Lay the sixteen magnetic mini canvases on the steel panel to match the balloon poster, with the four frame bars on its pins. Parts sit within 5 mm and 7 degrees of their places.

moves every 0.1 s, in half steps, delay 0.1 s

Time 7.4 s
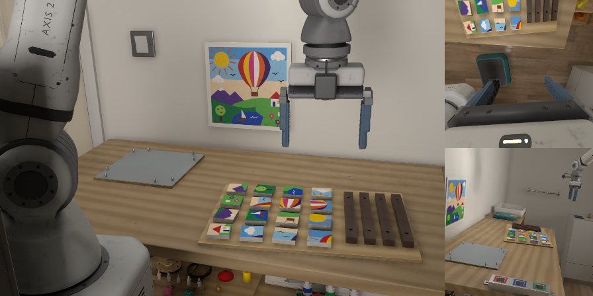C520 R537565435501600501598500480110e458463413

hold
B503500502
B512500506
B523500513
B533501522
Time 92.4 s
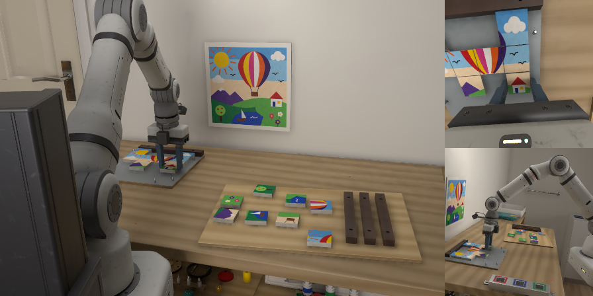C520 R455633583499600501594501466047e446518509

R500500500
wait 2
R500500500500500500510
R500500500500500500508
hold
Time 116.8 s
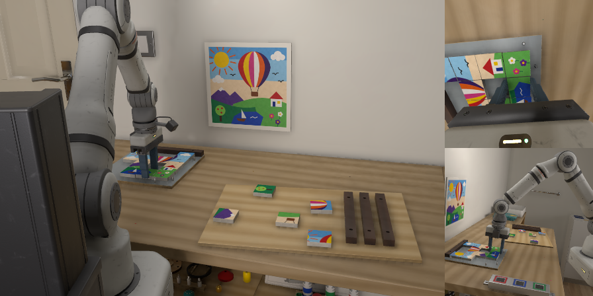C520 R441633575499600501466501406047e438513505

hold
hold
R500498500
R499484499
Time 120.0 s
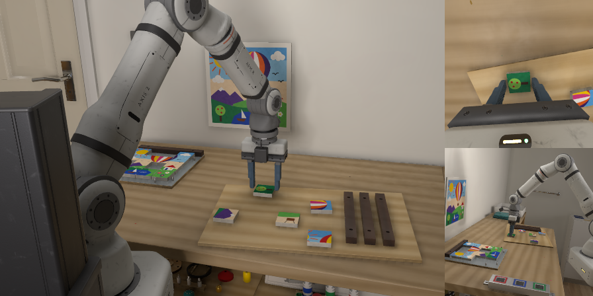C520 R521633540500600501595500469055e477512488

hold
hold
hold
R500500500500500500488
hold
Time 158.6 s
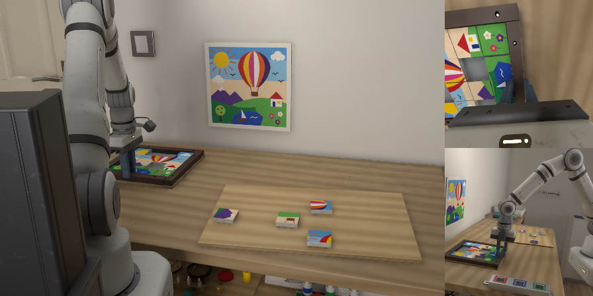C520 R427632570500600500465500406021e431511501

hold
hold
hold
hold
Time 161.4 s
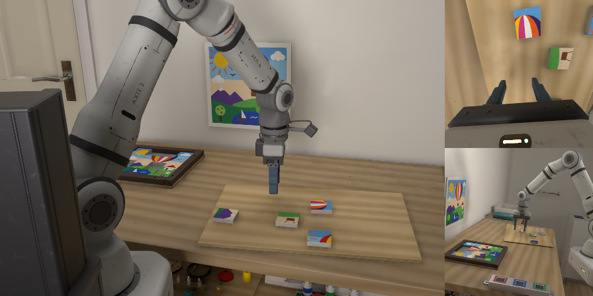C520 R530625524500600501483501402055e476505477

R598508456499496499500
R582508465500496500500
R561506474500496500500
R539506483
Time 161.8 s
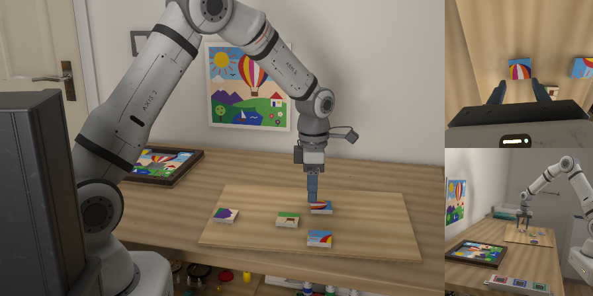C520 R551627515499600501486501401055e490512474

R517504492
R504500499
hold
hold
R500514500
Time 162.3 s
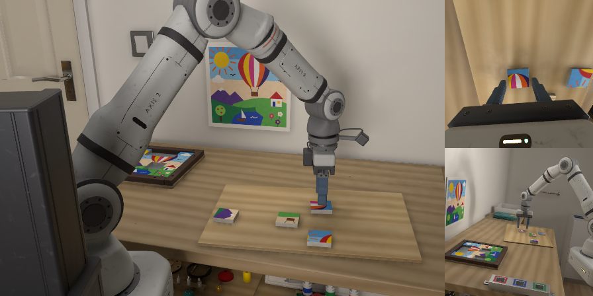C520 R553628514500600501486501401055e491513473

R499528501
R499528501
R500516500
hold
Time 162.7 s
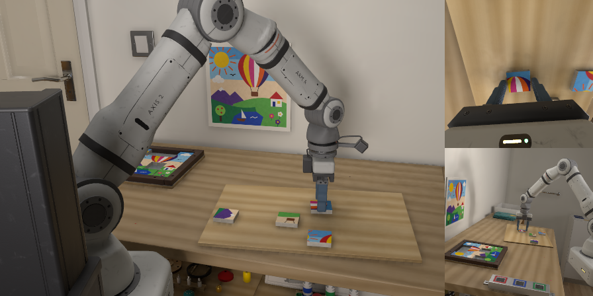C520 R553633514500600501486501401055e493515475

hold
hold
R500500500500500500485
hold
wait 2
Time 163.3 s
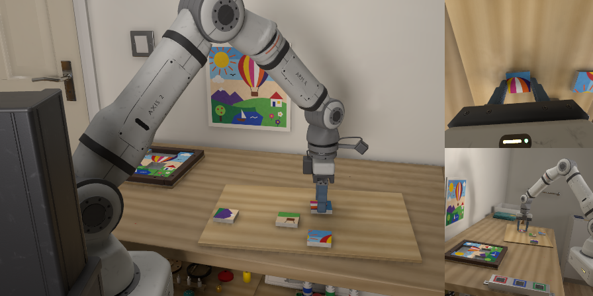C520 R553633514500600501486501401048e493515475

R500490500
R500474500
R494468505501498499500
R484474515501494499490
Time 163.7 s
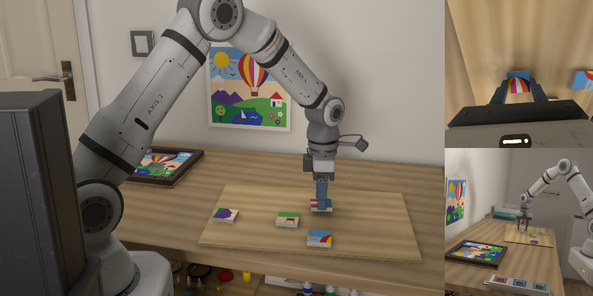C520 R553629514500600501486501401046e491513474

R469482531500488500500
R453486546499482501500
R438488560499476501500
R425490572500470500500
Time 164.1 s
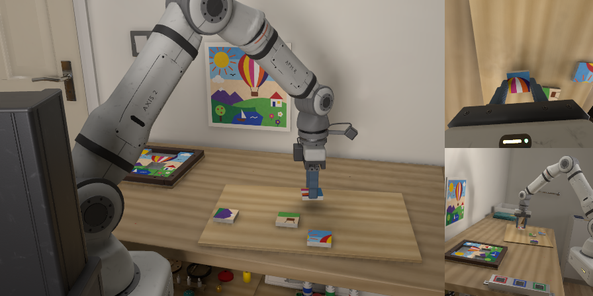C520 R545625522500600501497501400046e485511477

R416490580500468500500
R416492583500468500500
R417494581501468501500
R417496581501468501500
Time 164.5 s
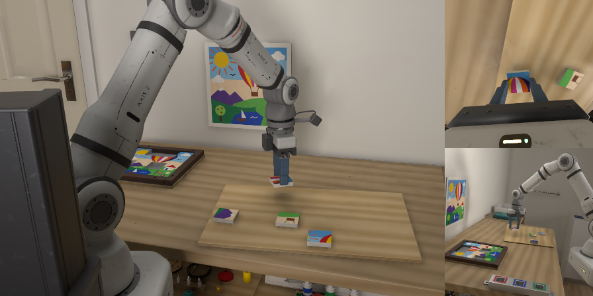C520 R527624539500600500521500402046e476509485

R416496583500468500500
R414498581500468500500
R416498580501468501500
R417498581501468501500
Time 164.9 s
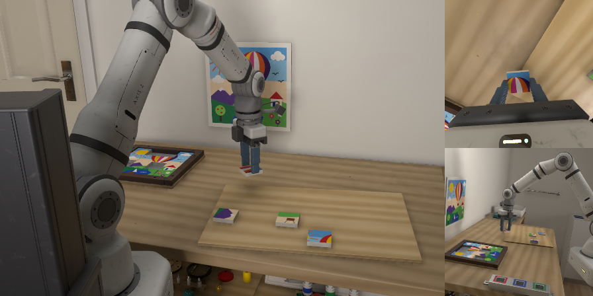C520 R511623555500600500541500409046e470510491

R416500583501468501500
R414502581501466501500
R416502580500468500500
R417502581500468500500
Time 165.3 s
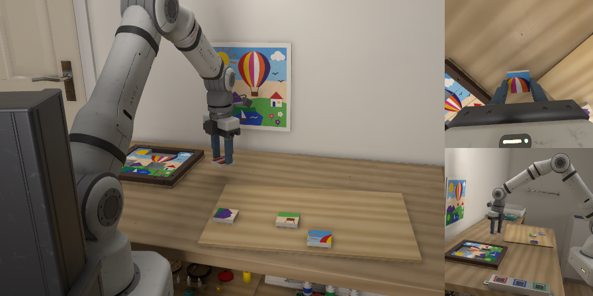C520 R492623572500600501563501422046e462514500

R416504583501468501500
R417504581501468501500
R417506581501468501500
R414508581501468501500
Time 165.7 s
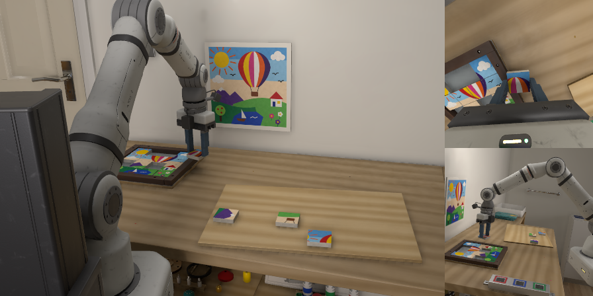C520 R473624590499600500580501440046e454522511

R420508576501470499500
R432506565501474499500
R448506550501480501500
R464506535501486501500
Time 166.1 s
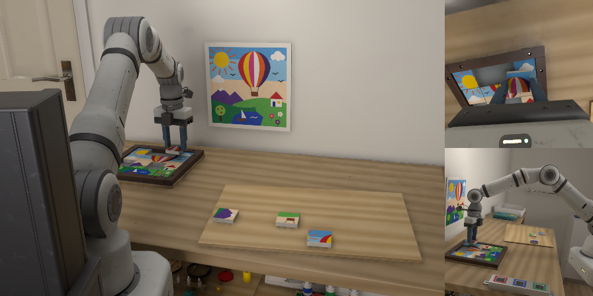C520 R456625606500600501591500459046e446532521

R478504520501492501500
R491502508500496500500
hold
hold
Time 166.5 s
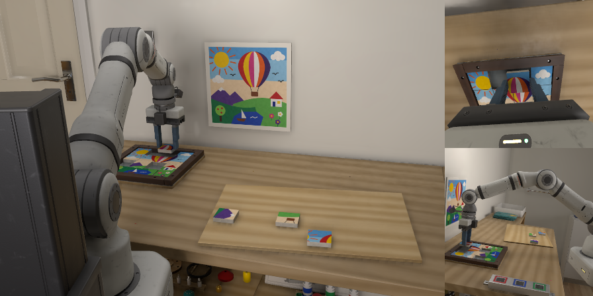C520 R451626612499600501594501466046e443537524

hold
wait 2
R501504499
R504508499
R504508499
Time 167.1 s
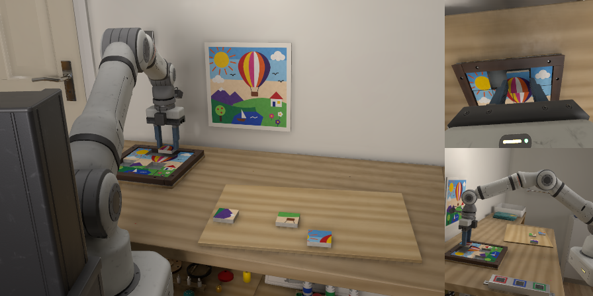C520 R451627611499600501594501466046e443537524

R501506499
R500506500
R501508501
R503510503
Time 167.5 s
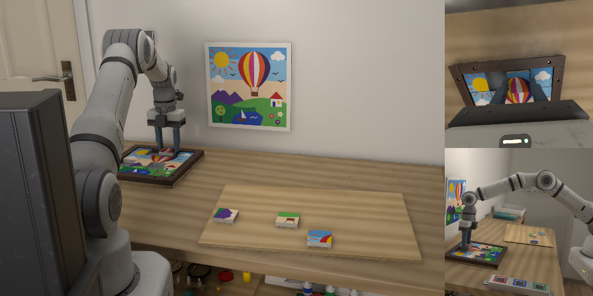C520 R451629612499600501594501466046e444538525

R503512500
R501510499
R501508499
hold
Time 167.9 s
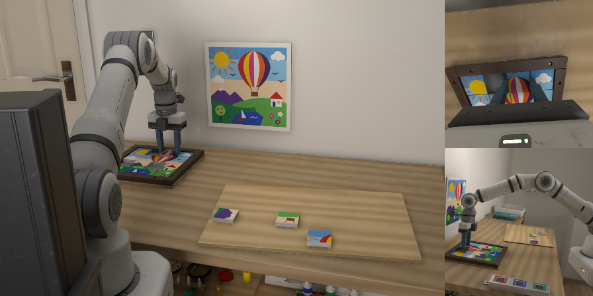C520 R452631612499600501594501466046e444539525

hold
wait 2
R500498500500500500510
R500498500500500500509
hold
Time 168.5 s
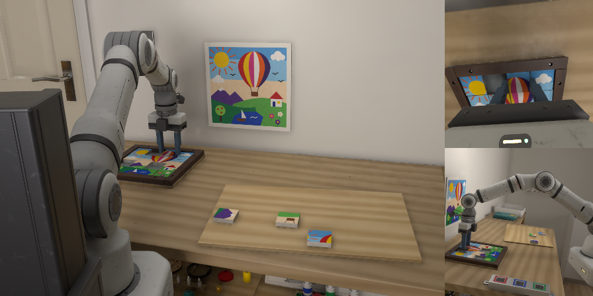C520 R452631612499600501594501466054e444539525

hold
R500498500
R500484500
R502472496
R509476486
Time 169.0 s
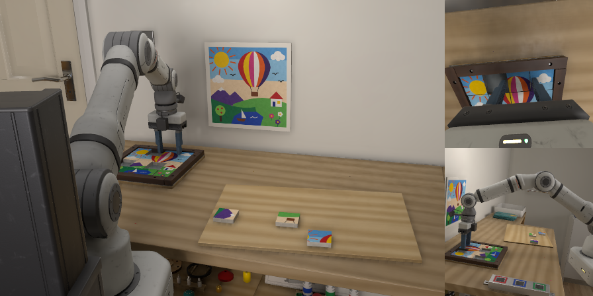C520 R452630612499600501594501466055e444539525

R520488471
R533492453500498500500
R544492433
R557490415500498500500
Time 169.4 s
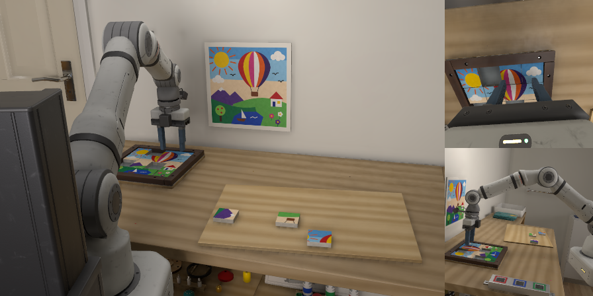C520 R457626604499600501594501467055e447529518

R568492402500498500500
R571492397500496500500
R570494395
R570494395
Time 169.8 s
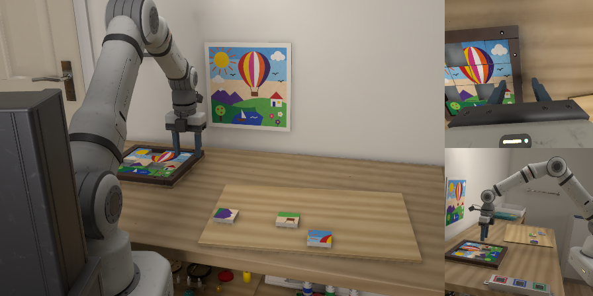C520 R472625583499600502595501469055e454515504

R571494397499498499500
R571496397499496499500
R571498397
R570498398499498501500
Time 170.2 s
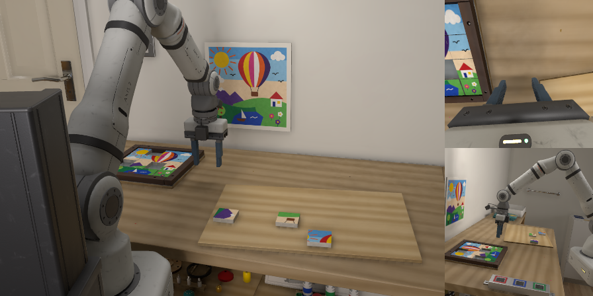C520 R486624563500600502595501470055e458509495

R570498398499498501500
R571498397499498499500
R571500397499498499500
R570500398499496499500
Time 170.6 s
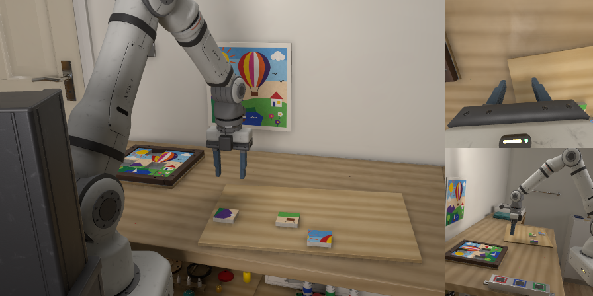C520 R503624538500600502596501472055e466502480

R570502398
R572502398
R571504397500498500500
R571504397
